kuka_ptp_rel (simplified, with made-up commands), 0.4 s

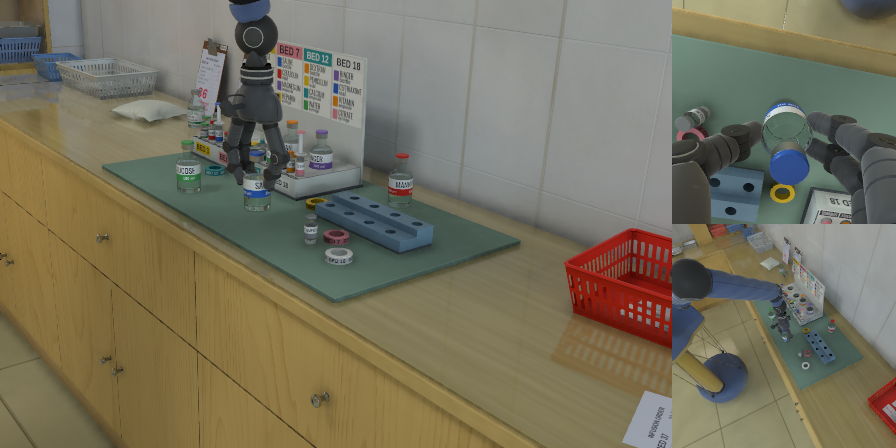R joints 30 130 -70 123 -45 12 41, 233 -789 111, 1 -1 -100, 57 82 0, 42, tips 0 -32 176, 15 32 178, -15 33 178. Torso joints 662. Base. Camera -1157 -1157 544, 93 14 -34, 17 -99 4

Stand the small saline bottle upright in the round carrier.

PTP_REL {A1 -3.45, A2 -1.13, A3 13.42, A4 -1.21, A5 -6.96, A6 4.75, A7 5.36}
GRIP(26.9)
